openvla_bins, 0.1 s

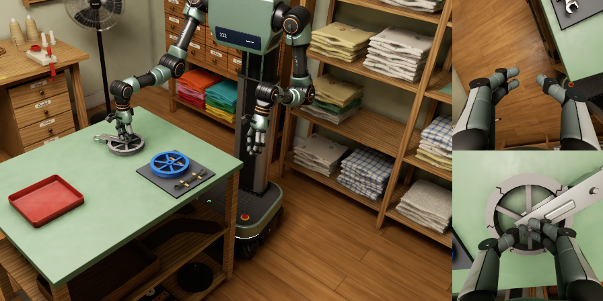R -443 -57 1908, -5 83 56, -69 -43 58, 2, tips 0 -10 145, 12 9 146, -12 10 146. L 102 -1 1710, -23 94 25, -39 -33 86, 27, tips 0 23 145, 12 -22 147, -12 -22 147. Base. Camera 1087, 4 -83 -56

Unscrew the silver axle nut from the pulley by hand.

128 128 128 130 92 103 0 128 128 128 128 128 128 128 128 128 128 128 128 128 128 128 56 128 128 128 128 128 128 128 128 128 128 128 128
